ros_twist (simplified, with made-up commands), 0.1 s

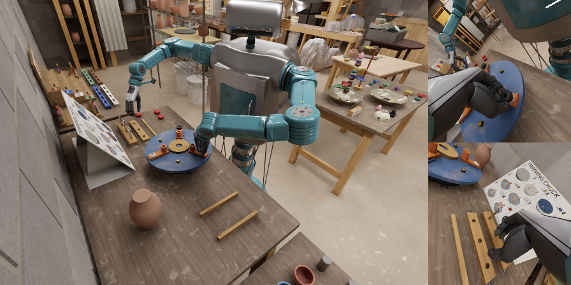R 400 -461 112, 0 0 -100, 92 39 0, 35, tips 15 22 124, 24 72 125, 6 71 126. L 397 23 120, 0 -1 -100, 39 92 -1, 16, tips 15 -31 123, 24 -68 127, 6 -56 124. Base. Camera 910 510 706, -61 -50 -61, -65 76 3

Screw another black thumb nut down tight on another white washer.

right_twist: {linear: {x: 0.000, y: 0.000, z: 0.000}, angular: {x: 0.00, y: 0.00, z: 0.00}}
right_gripper: {position: 0.035}
right_thumb: {thumb_x: 0.000, thumb_y: 0.000, thumb_z: 0.000}
right_index: {index_x: 0.000, index_y: 0.000, index_z: 0.000}
right_middle: {middle_x: 0.000, middle_y: 0.000, middle_z: 0.000}
left_twist: {linear: {x: -0.004, y: 0.002, z: 0.001}, angular: {x: -0.01, y: 0.01, z: -1.88}}
left_gripper: {position: 0.001}
left_thumb: {thumb_x: 0.000, thumb_y: 0.000, thumb_z: 0.000}
left_index: {index_x: 0.000, index_y: 0.000, index_z: 0.000}
left_middle: {middle_x: 0.000, middle_y: 0.000, middle_z: 0.000}
cmd_vel: {linear: {x: 0.000, y: 0.000}, angular: {z: 0.00}}
